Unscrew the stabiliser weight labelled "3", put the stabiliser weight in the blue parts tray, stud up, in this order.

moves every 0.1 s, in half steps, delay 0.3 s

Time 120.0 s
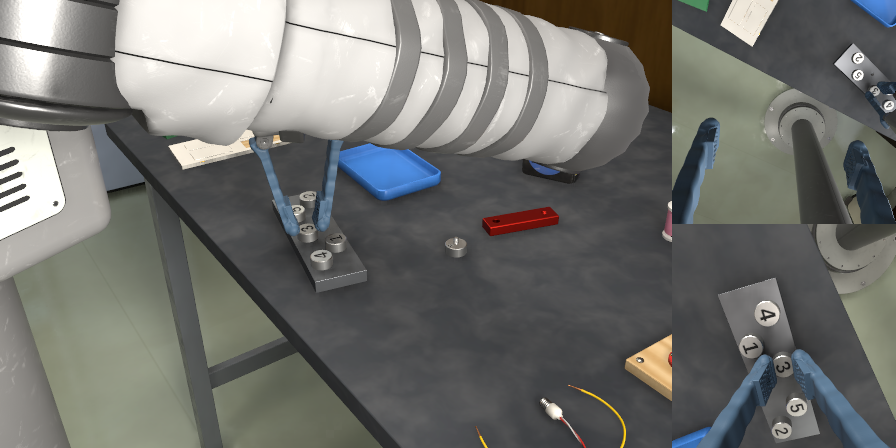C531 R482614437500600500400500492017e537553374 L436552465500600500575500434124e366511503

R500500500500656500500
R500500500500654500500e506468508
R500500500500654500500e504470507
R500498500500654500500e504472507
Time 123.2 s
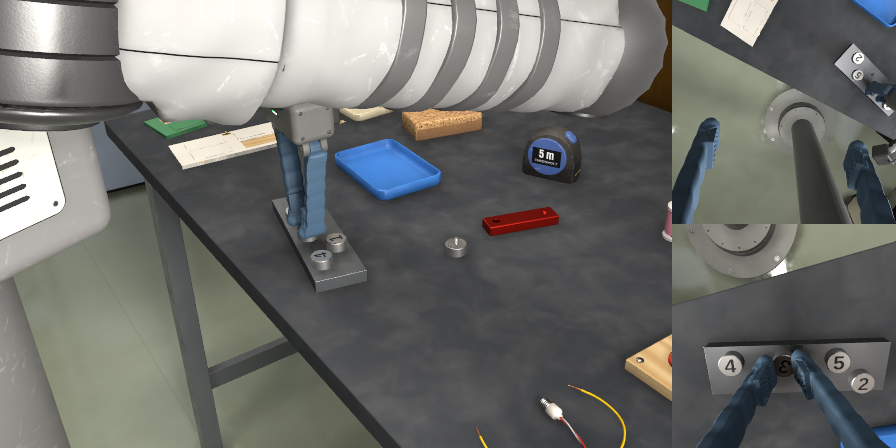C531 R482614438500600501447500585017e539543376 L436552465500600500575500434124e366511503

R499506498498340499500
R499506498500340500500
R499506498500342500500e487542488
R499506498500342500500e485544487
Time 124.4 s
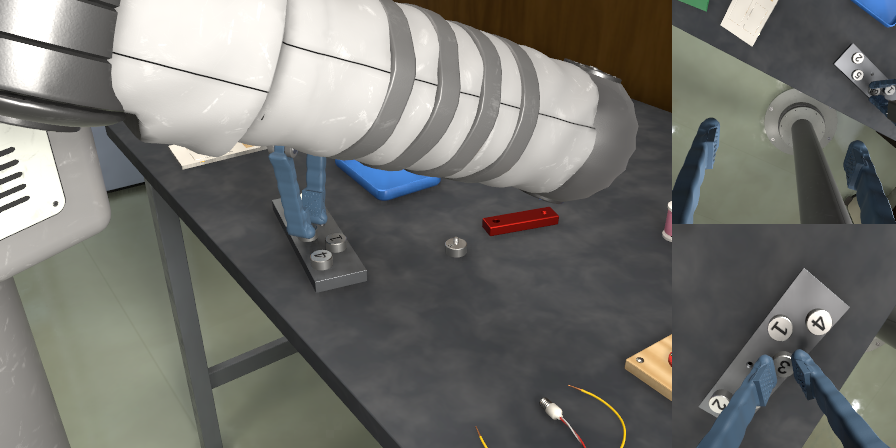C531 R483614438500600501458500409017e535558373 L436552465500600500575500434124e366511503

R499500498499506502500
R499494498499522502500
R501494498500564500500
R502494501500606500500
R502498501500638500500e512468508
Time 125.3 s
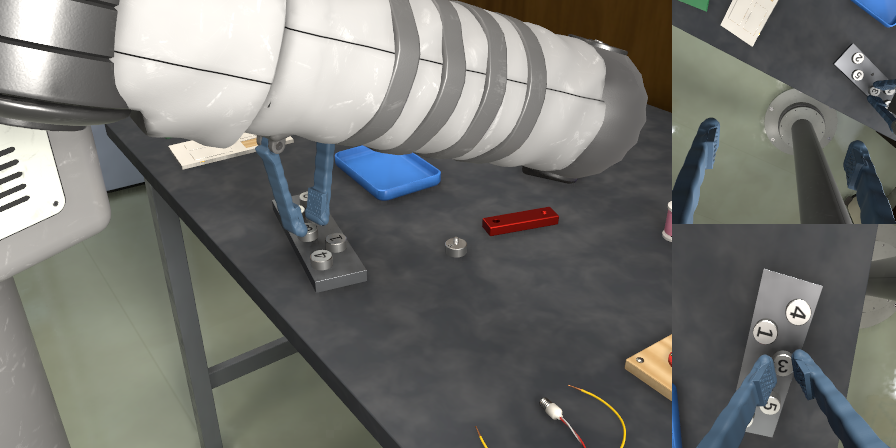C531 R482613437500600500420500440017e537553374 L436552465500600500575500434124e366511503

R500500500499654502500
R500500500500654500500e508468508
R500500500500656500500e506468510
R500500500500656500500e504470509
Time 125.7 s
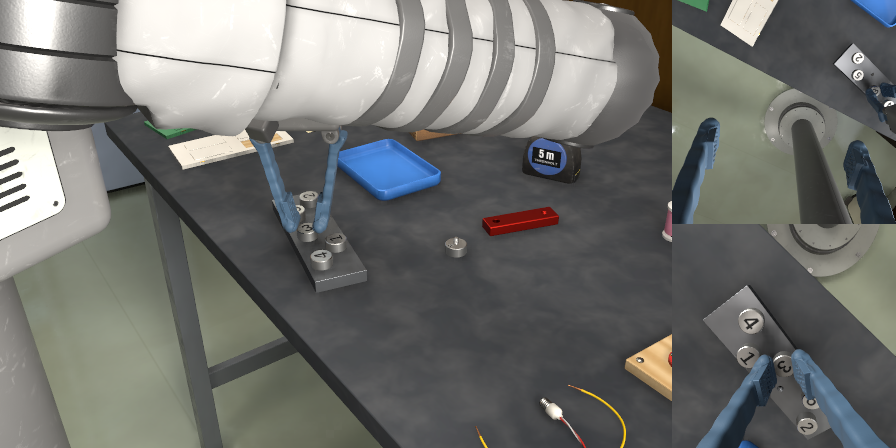C531 R482613437500600500403500525017e538548375 L436552465500600500575500434124e366511503

R500498500500656500500
R500500500500656500500
R500500500500654500500
R500500500499654502500
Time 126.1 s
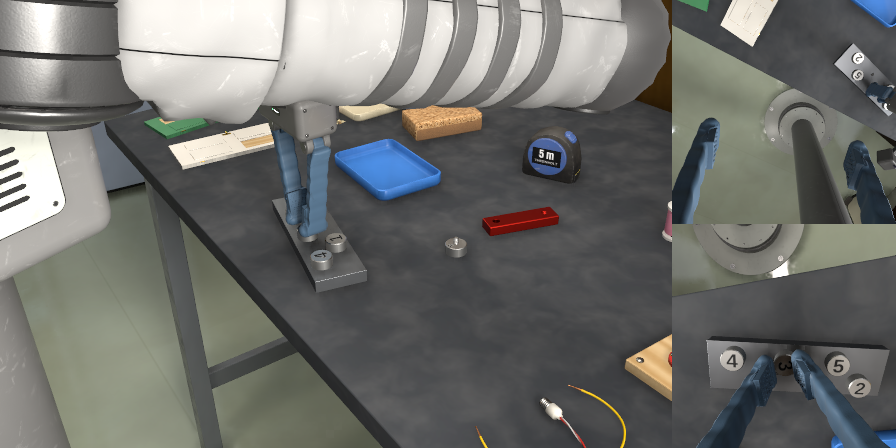C531 R482613437500600500459500591017e540542376 L436552465500600500575500434124e366511503

R500500500499656502500e502468509
R500500500499656502500e502470509
R500498500500656500500e499468510
R500498500500654500500e499466510
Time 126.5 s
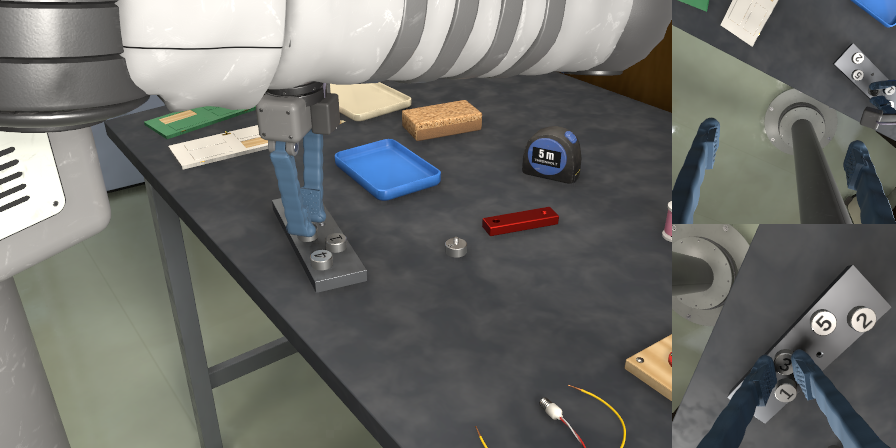C531 R482613437500600500545499589017e540536378 L436552465500600500575500434124e366511503

R500500500500654500500e499466510
R500502500499656502500
R500504500499646502500
R500506500499598502500
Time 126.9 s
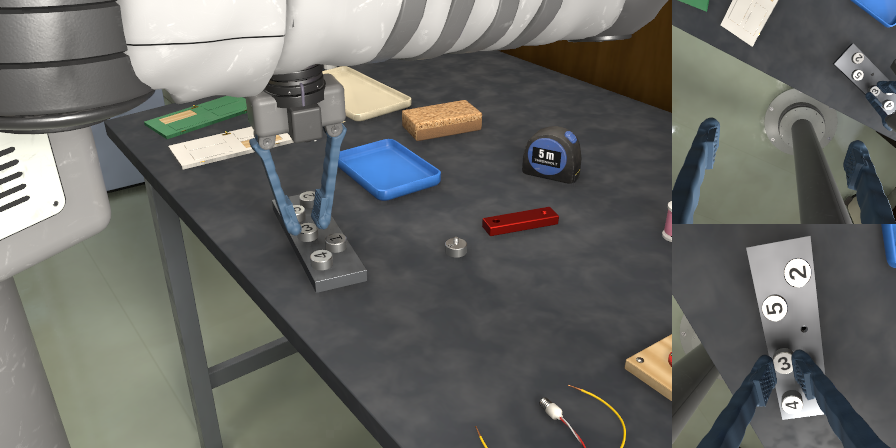C531 R482613437500600500598500520017e540530380 L436552465500600500575500434124e366511503

R500508500500534500500
R500508500500454500500
R500506500500396500500
R500504500500360500500e503538490
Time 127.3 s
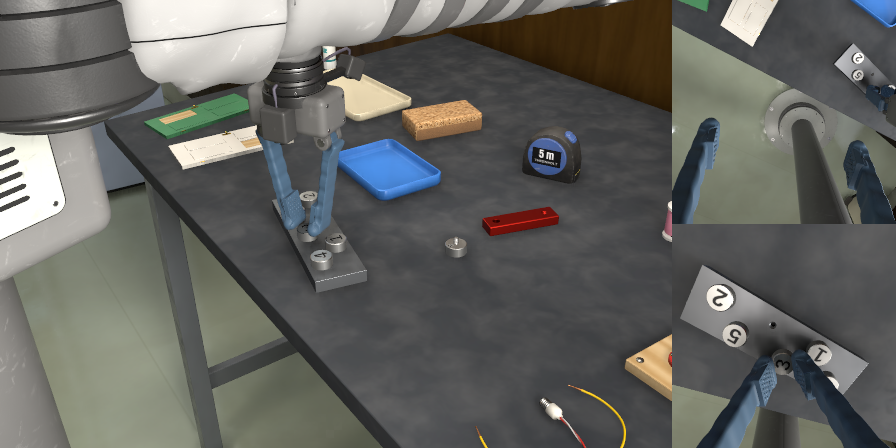C531 R482614437500600500581500442017e540525381 L436552465500600500575500434124e366511503

R500504500500348500500
R500504500500344500500
R501506498500342500500
R501506498500342500500
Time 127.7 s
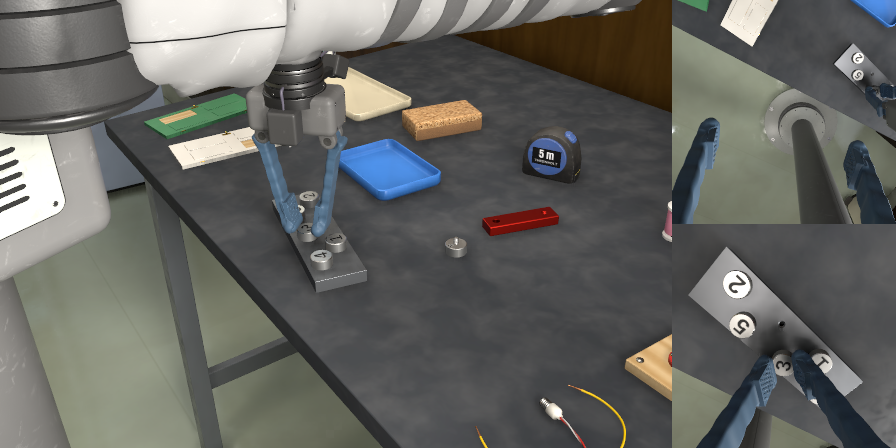C531 R482614437500600500598500479017e540528381 L436552465500600500575500434124e366511503

R498506499500342500500e499540489
R498506499500342500500e497542489
R499506498498342499500e496542491
R499506498498342499500e494540490
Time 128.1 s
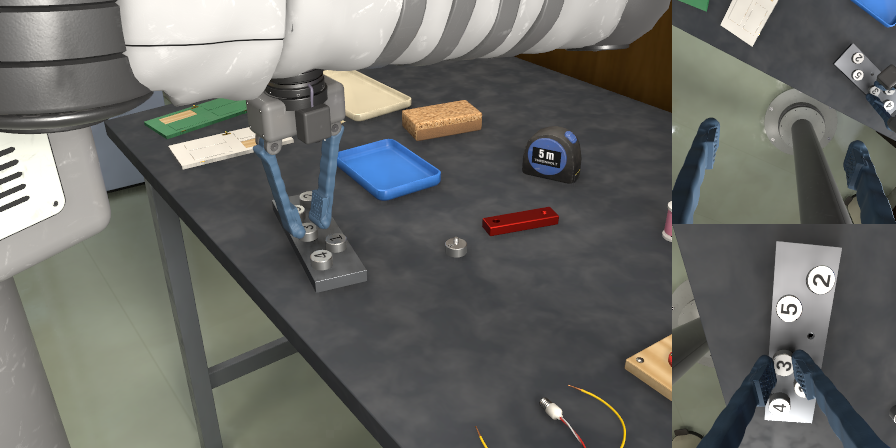C531 R483614437500600500578500563017e540533379 L436552465500600500575500434124e366511503

R499506498498342499500e494538490
R499506498499342502500e494538490
R499506498499342502500e494538490
R499506498498342499500e493538490
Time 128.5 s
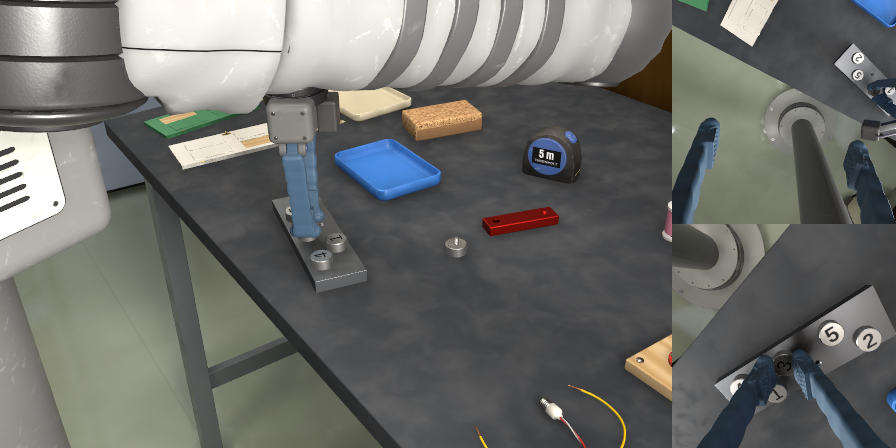C531 R483614438500600500500500600017e540539377 L436552465500600500575500434124e366511503

R499506498500342500500
R499506498500342500500
R499506498500342500500
R499506498500342500500e488538492
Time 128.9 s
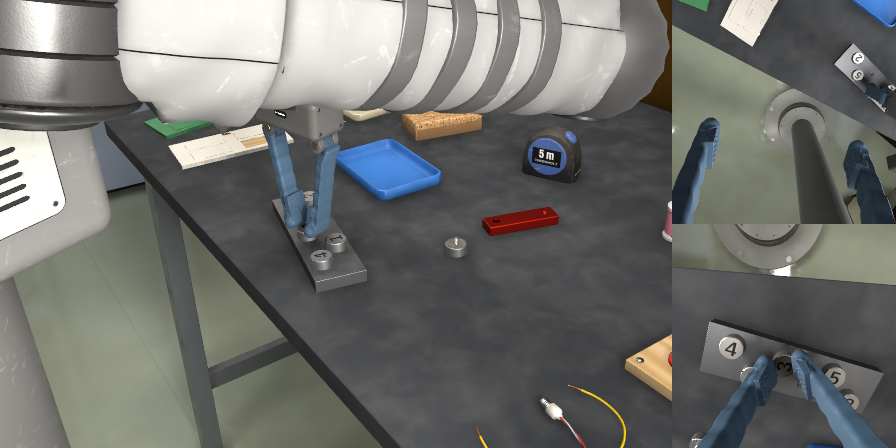C531 R483614438500600500422499562017e539545376 L436552465500600500575500434124e366511503

R499506498500342500500e488540492
R499506498500342500500e486542492
R499506498500350500500e486538492
R499506498500392500500e489530495
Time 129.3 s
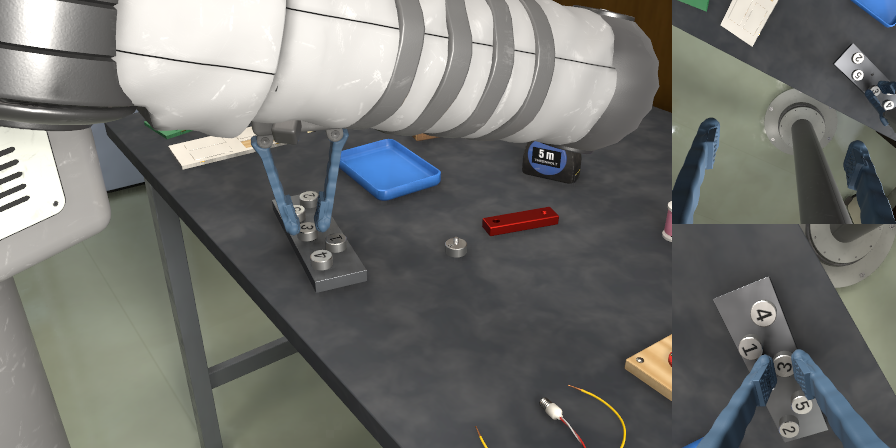C531 R483614438500600500402500478017e538550374 L436552465500600500575500434124e366511503

R499506498500440500500
hold
hold
hold
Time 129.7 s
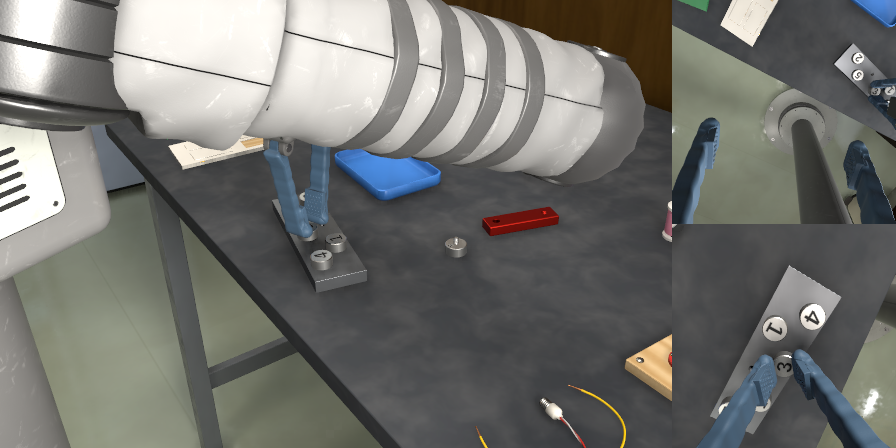C531 R483614438500600500450500413017e536555373 L436552465500600500575500434124e366511503

hold
R499500496498508499500
R499494496498524499500
R499494498498564499500
R499494498500606500500
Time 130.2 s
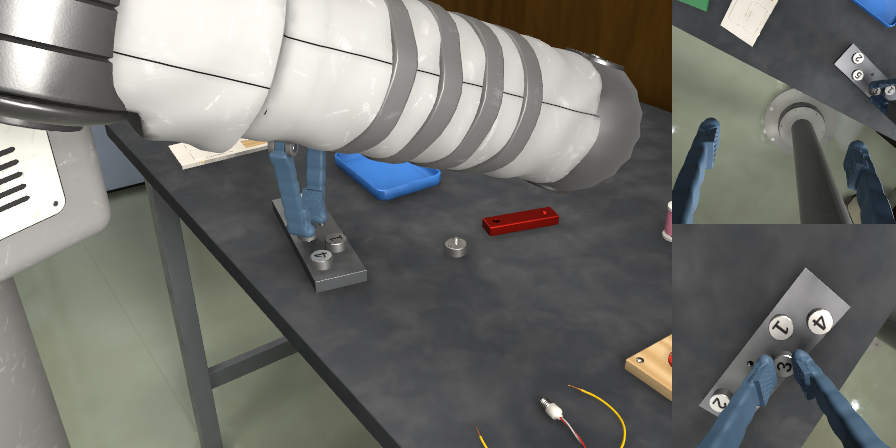C531 R483614438500600500459500409017e536556373 L436552465500600500575500434124e366511503

R500498500500638500500e511468505
R502498501500650500500e511468505
R500500500500654500500e509468507
R502500501500656500500e510464507
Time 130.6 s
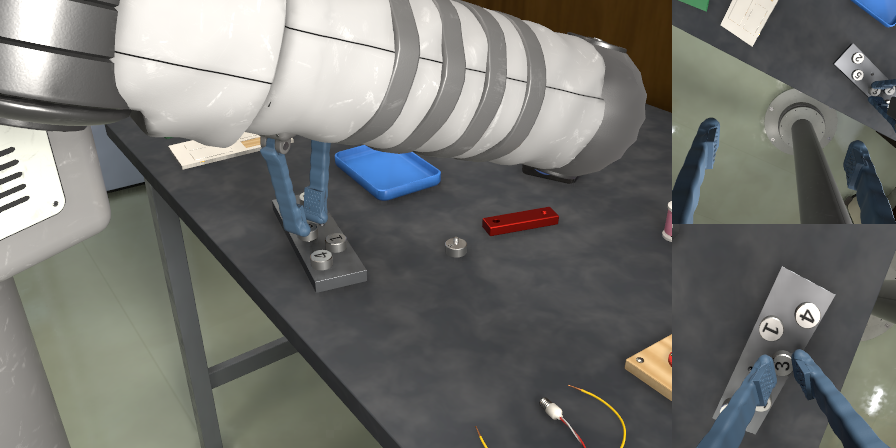C531 R482613437500600500434500425017e537553374 L436552465500600500575500434124e366511503

R500500500500656500500e508464508
R500498500500656500500e508464508
R500498500500656500500e506466508
R500500500500656500500
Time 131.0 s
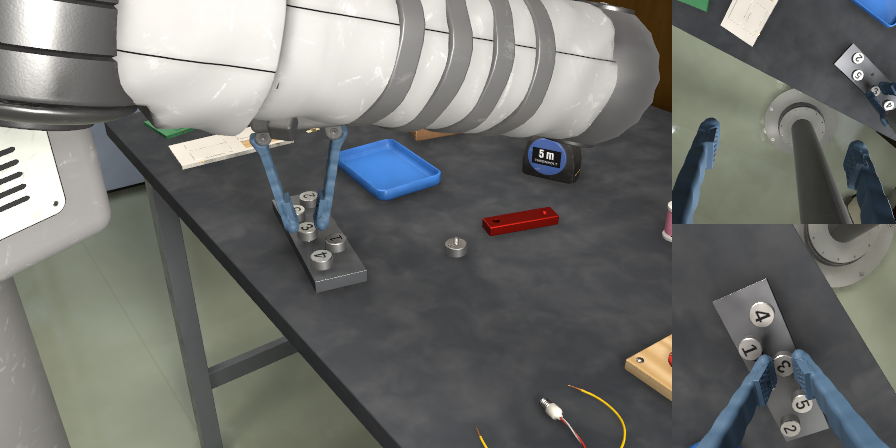C531 R482613437500600500400500503017e538547375 L436552465500600500575500434124e366511503

R500500500500654500500
R500500500500654500500
R500500500500654500500
R500500500500656500500
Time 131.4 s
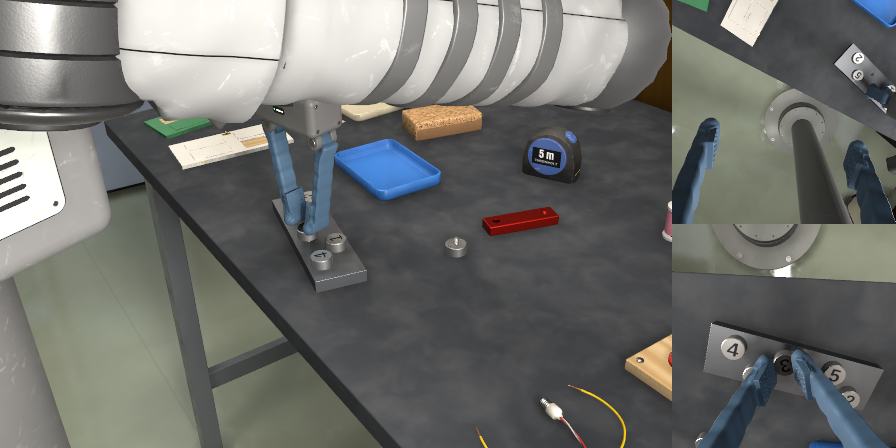C531 R482613437500600500440500580017e540542376 L436552465500600500575500434124e366511503

R500500500499656502500e502468509
R500500500499656502500e500470508
R500500500499656502500e500470508
R500500500498656499500e499466510
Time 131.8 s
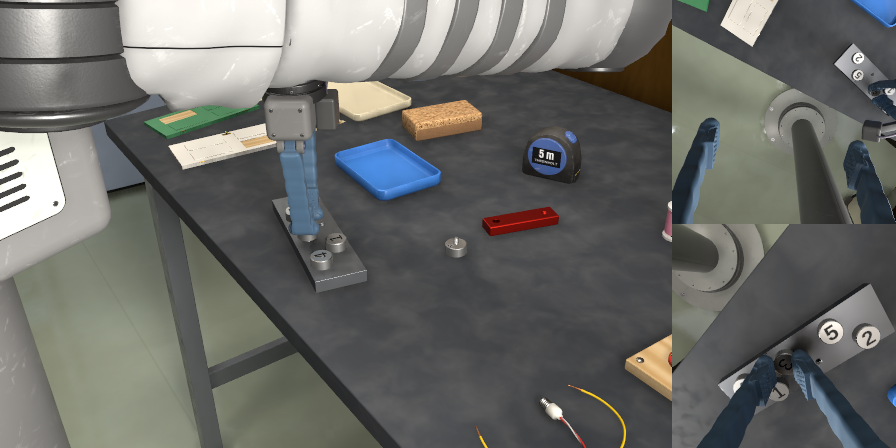C531 R482613437500600501525499597017e540535378 L436552465500600500575500434124e366511503

R500500500498654499500
R500500500500654500500
R500500500500654500500
R500502500500646500500
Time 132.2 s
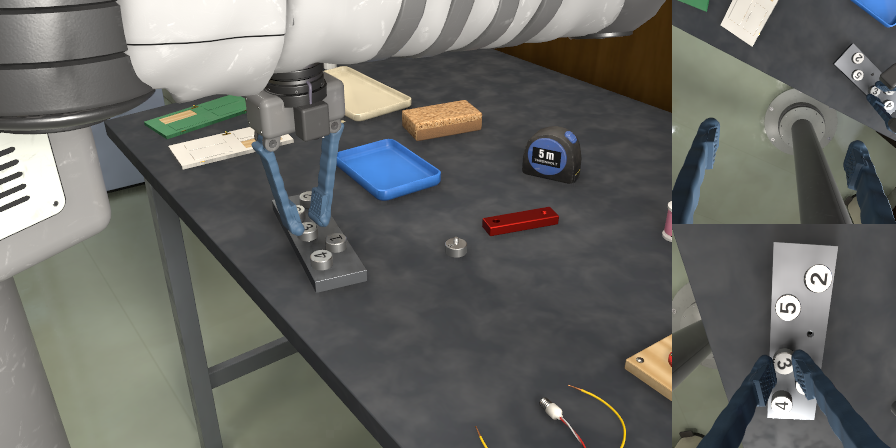C531 R482613437500600500591500541017e540530380 L436552465500600500575500434124e366511503

R500506500500598500500
R500510500500534500500
R500508500500454500500
R500506500500396500500e505536489
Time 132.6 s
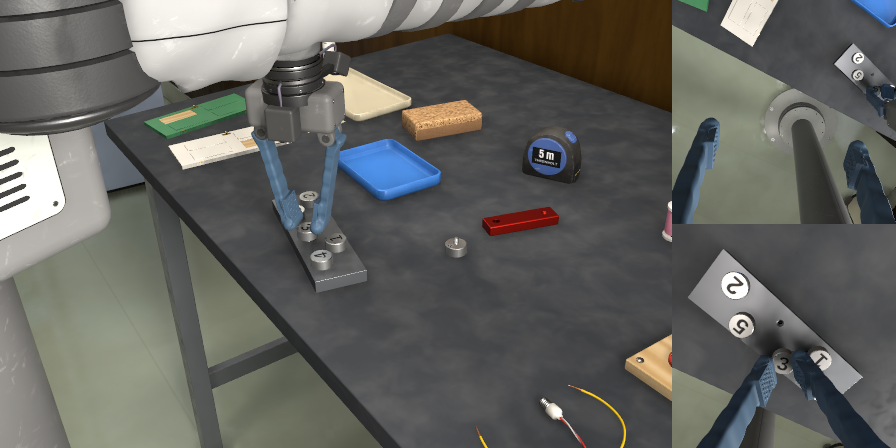C531 R482613437500600500590500456017e540523382 L436552465500600500575500434124e366511503

R501506498499360502500
R499506498499348502500
R499506498500344500500
R499506498500342500500
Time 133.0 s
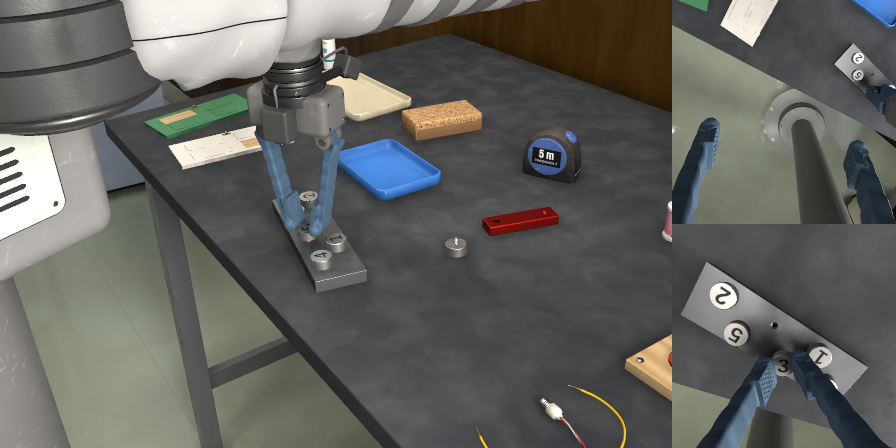C531 R483614438500600500591500459017e540524382 L436552465500600500575500434124e366511503

R499506498500342500500
R499506498498342499500
R499506498500342500500e498542491
R499506498500340500500e497544489
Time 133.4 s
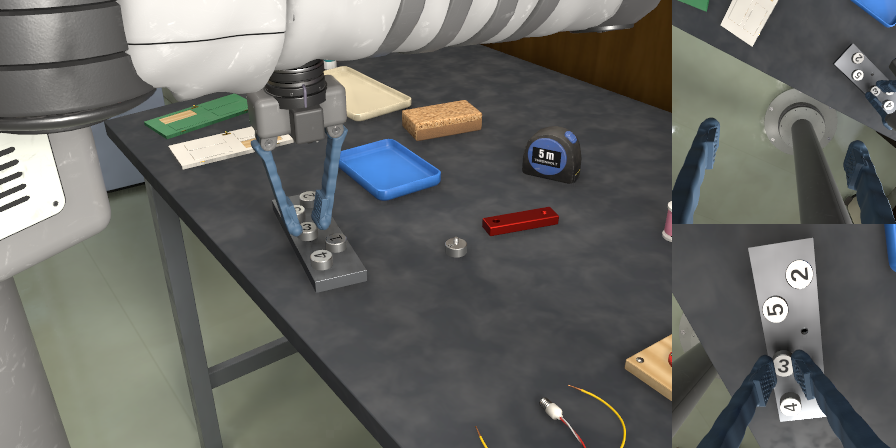C531 R483614438500600501590500543017e540530380 L436552465500600500575500434124e366511503

R499506498500342500500e497544487
R499506498500342500500e496540491
R499506498500342500500e494538490
R499506498500342500500e494538490
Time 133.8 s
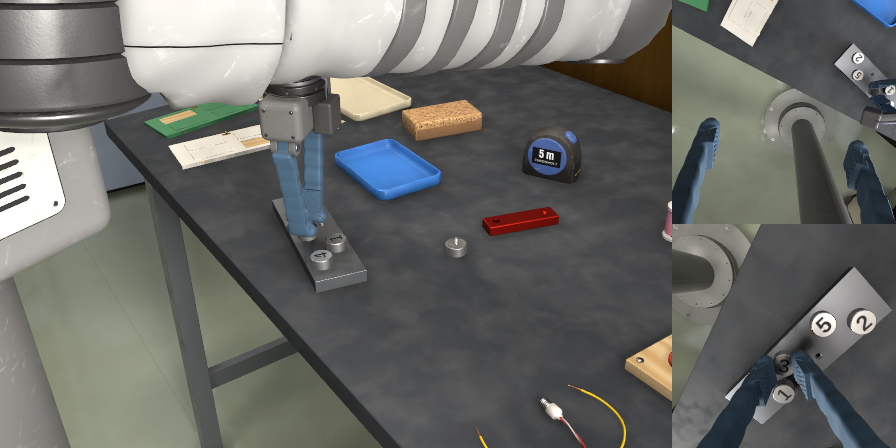C531 R483614438500600500522500597017e540536378 L436552465500600500575500434124e366511503

R499506498500342500500e494538490
R499506498498342499500e492540492
R499506498498342499500
R499506498498342499500
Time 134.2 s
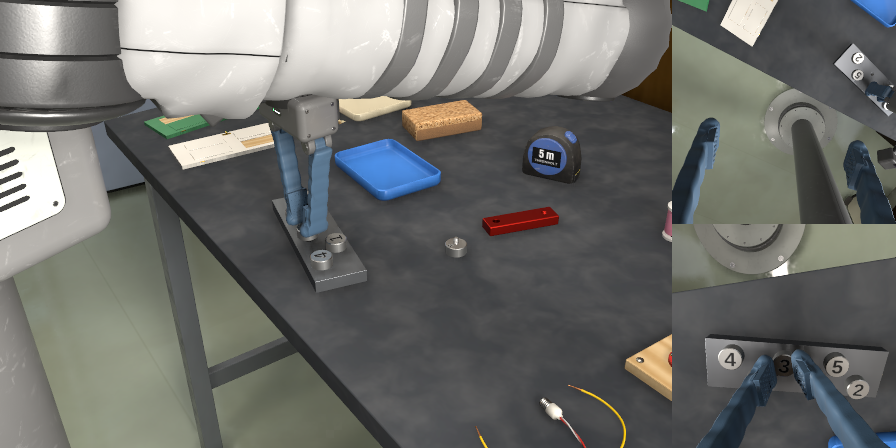C531 R483614438500600501438500578017e540541377 L436552465500600500575500434124e366511503

R499506498500342500500
R499506498499340502500
R499506498499340502500
R499506498500350500500e489542489
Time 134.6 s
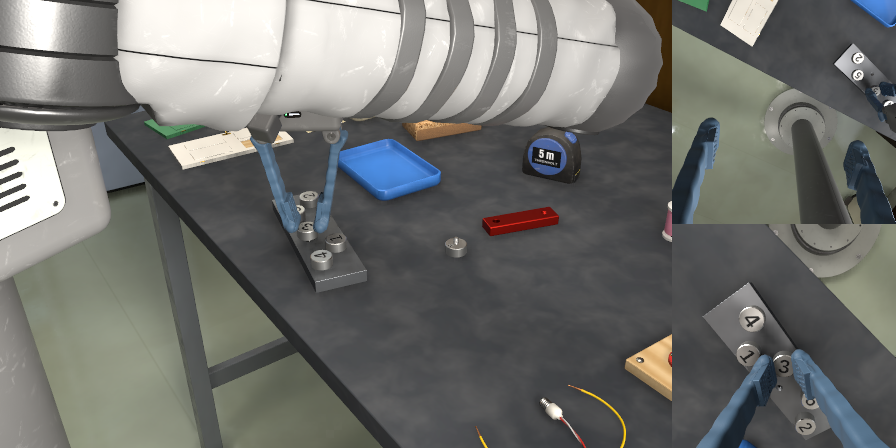C531 R483614438500600500400500501017e538547376 L436552465500600500575500434124e366511503

R499506498500392500500
R499506498500440500500
hold
hold
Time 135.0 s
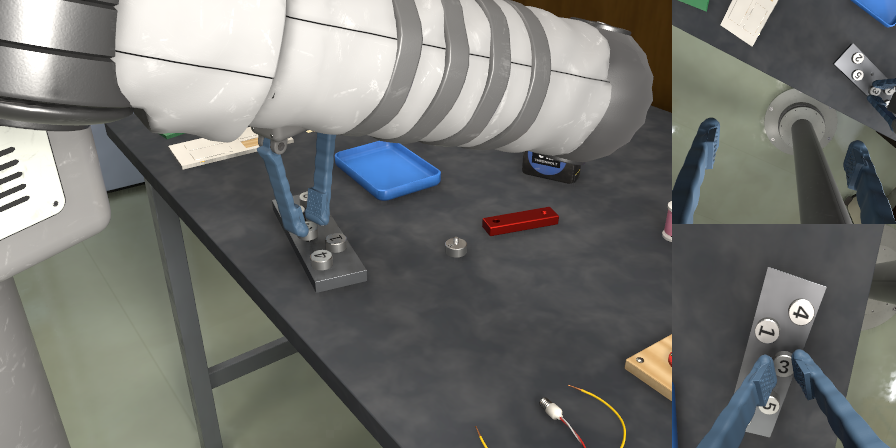C531 R483614438500600500437500423017e537552374 L436552465500600500575500434124e366511503

hold
hold
R499500498498508499500
R499494498498522501500
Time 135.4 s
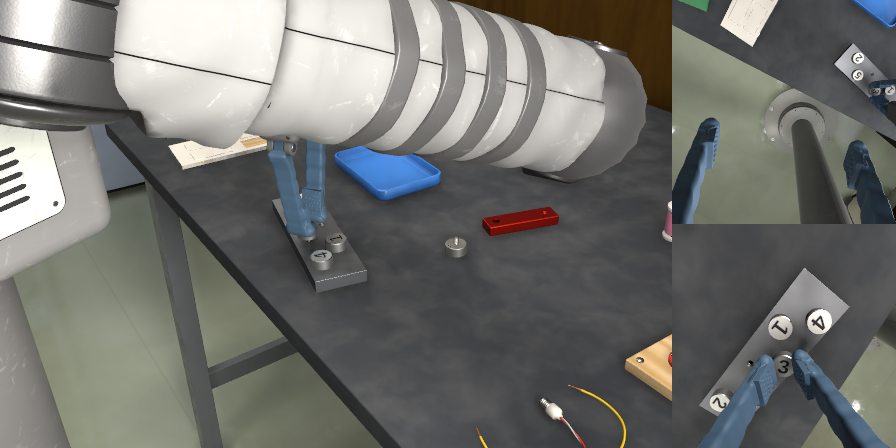C531 R483614438500600501458501409017e536554374 L436552465500600500575500434124e366511503

R501494498499564502500
R502494499500606500500
R500498500500638500500
R500498500500650500500e508466508
R500500500500654500500e509470507
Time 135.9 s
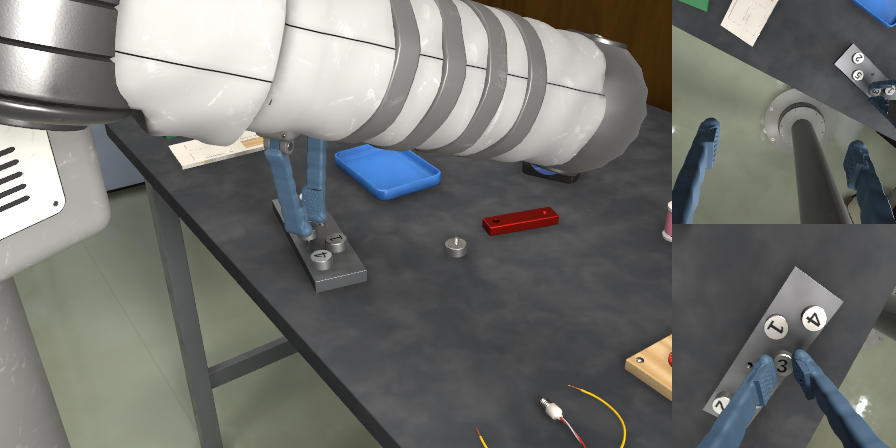C531 R482613437500600500447500415017e537553374 L436552465500600500575500434124e366511503

R500500500500656500500e507468506
R500500500500656500500e506466508
R500498500500656500500
R500500500500654500500
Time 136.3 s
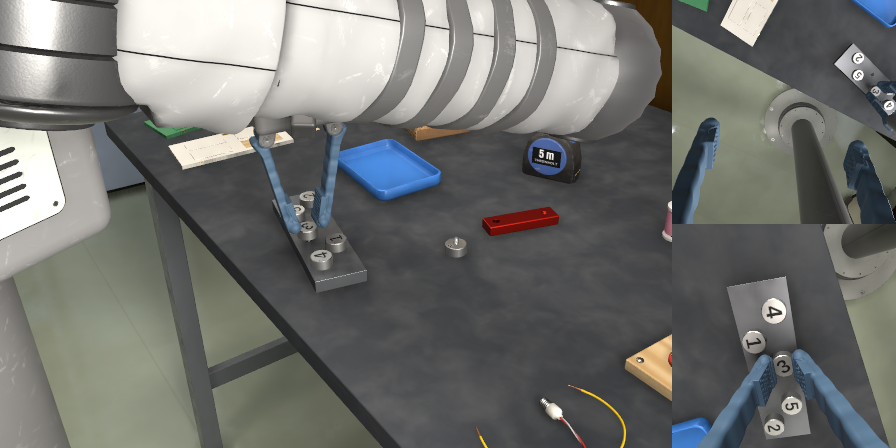C531 R482613437500600500402500481017e539547375 L436552465500600500575500434124e366511503

R500500500500654500500
R500500500500656500500
R500500500500656500500
R500500500500656500500e502468509
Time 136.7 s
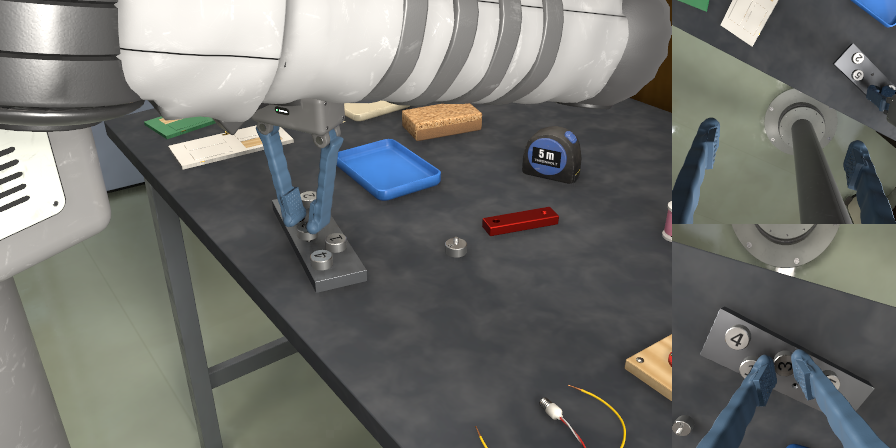C531 R482613437500600500424500565017e540541377 L436552465500600500575500434124e366511503

R500500500500654500500e502470509
R500500500499656502500e500470506
R500500500499656502500e500466508
R500498500499656502500e499464510
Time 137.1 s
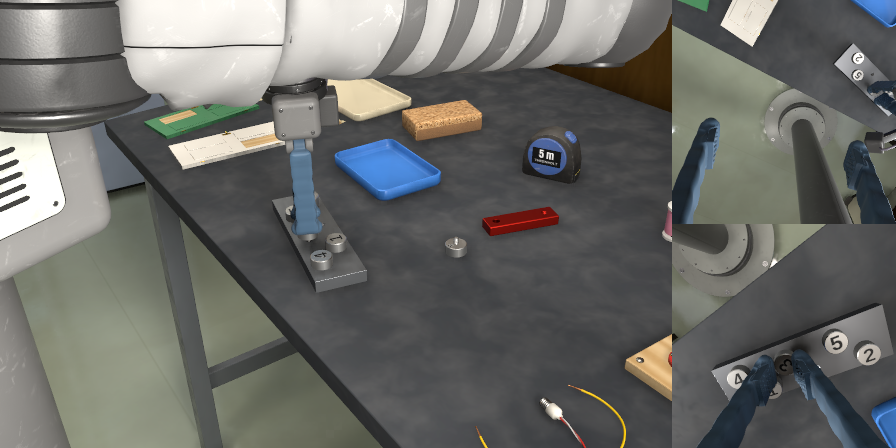C531 R482613437500600500503500600017e540535378 L436552465500600500575500434124e366511503

R500498500500654500500e499464510
R500498500500654500500e497464512
R500500500500654500500e497466512
R500502500500656500500
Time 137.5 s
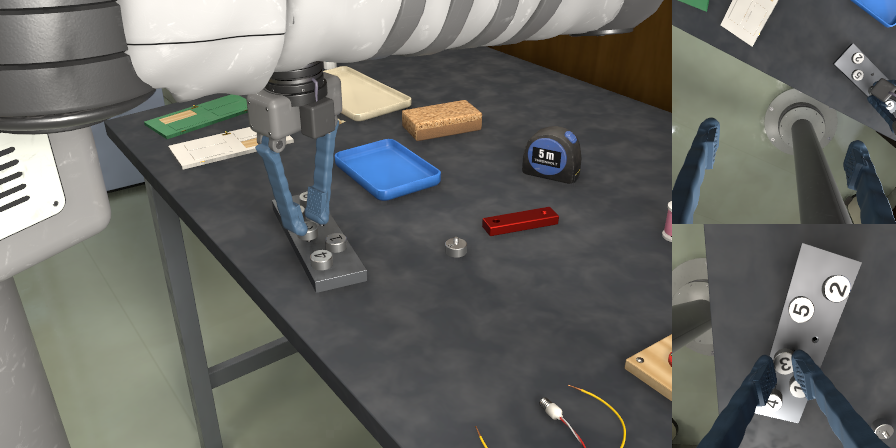C531 R482613437500600500580500560017e540529380 L436552465500600500575500434124e366511503

R502504501499646502500
R500508500499598502500
R500510500499534502500
R500508500500458500500
